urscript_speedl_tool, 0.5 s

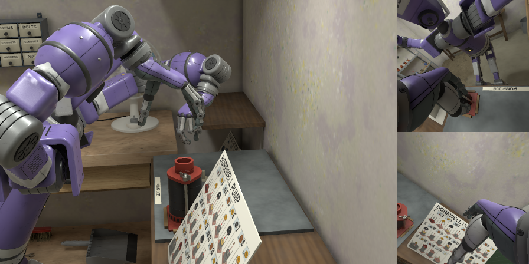R -67 314 988, 0 100 0, 99 0 10, 96, tips 15 -12 123, 21 106 124, 4 106 125, -13 107 122. L -34 504 1392, 3 100 -8, 74 3 67, 22, tips 15 -28 124, 23 -66 126, 6 -66 125, -10 -40 66. Base. Camera 707, -1 33 94, 100 3 0

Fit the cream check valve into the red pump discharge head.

speedl(in_tool([0.000, 0.000, 0.000, 0.00, 0.00, 0.00]), a=5) # right
rq_move(0) # right
set_thumb([0.000, 0.000, 0.000]) # right
set_index([0.000, 0.000, 0.000]) # right
set_middle([0.000, 0.000, 0.000]) # right
set_ring([0.000, 0.000, 0.000]) # right
speedl(in_tool([0.098, 0.156, 0.136, -0.06, 0.10, -0.59]), a=5) # left
rq_move(197) # left
set_thumb([0.000, 0.000, 0.000]) # left
set_index([0.000, 0.000, 0.000]) # left
set_middle([0.000, 0.000, 0.000]) # left
set_ring([0.000, 0.000, 0.000]) # left
set_base([0.000, 0.000, 0.000])
